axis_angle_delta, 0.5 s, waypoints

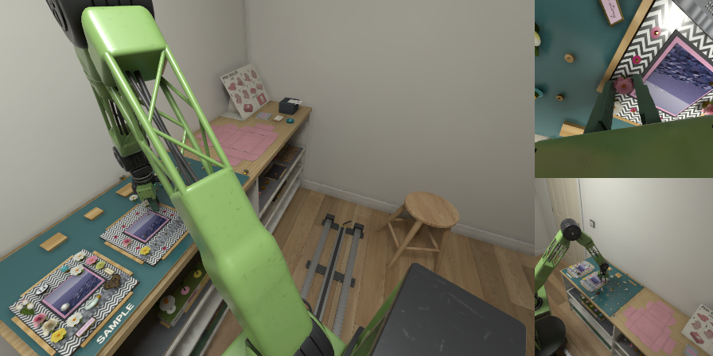R 726 -39 29, 0 0 -100, -88 47 0, 30. Base. Camera -2 131 670, 52 -58 -63, -74 -67 0

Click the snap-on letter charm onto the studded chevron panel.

position: 0.0 0.0 1.0; rotation: 0.34 0.94 0.03 0.1; gripper: 4.5
base: 0.0 0.0 0.0
